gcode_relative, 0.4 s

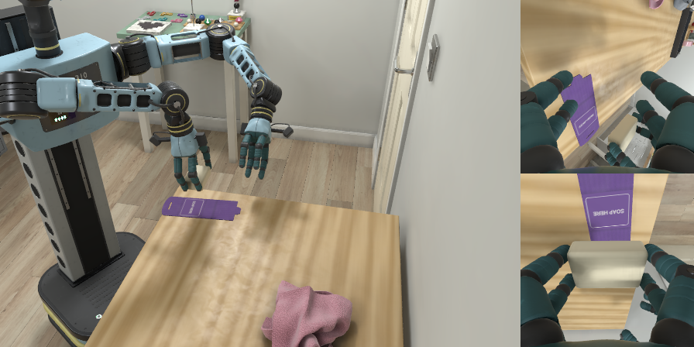R 488 102 116, 14 11 -98, -52 85 2, 70, tips 19 -43 131, 19 44 131, -19 44 132, -19 -43 131. L 572 221 115, 39 -68 -62, 30 -54 79, 70, tips 19 43 131, 19 -44 131, -19 -43 131, -19 43 132. Base. Camera 1256 -493 815, -55 60 -59, 74 68 0

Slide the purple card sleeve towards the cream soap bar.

T1 G91 G1 X3.9 Y1.8 Z-2.5 A0.0 B0.2 C0.0 S55.8
T2 G91 G1 X3.9 Y1.9 Z-3.0 A0.0 B0.2 C0.0 S69.8
M100 (base) -9.6 -5.6 0.0
